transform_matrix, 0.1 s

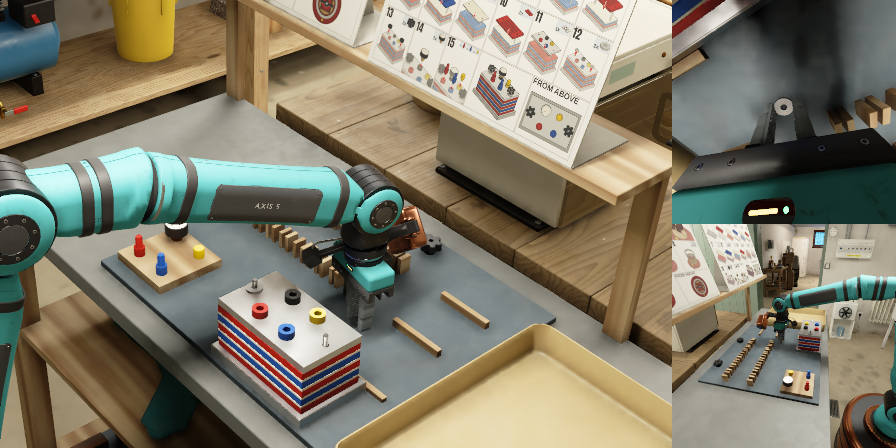R 714 -173 24, 0 0 -100, 26 97 0, 24. Base. Camera -331 -1087 1146, 60 56 -56, 71 -71 5
matrix: -0.966 0.259 0.002 0.714 0.259 0.966 0.000 -0.173 -0.002 0.000 -1.000 0.024; gripper: 0.024
base: 0.000 0.000 0.000

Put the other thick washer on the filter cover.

matrix: -0.966 0.259 0.018 0.714 0.259 0.966 -0.003 -0.173 -0.018 0.002 -1.000 0.038; gripper: 0.019
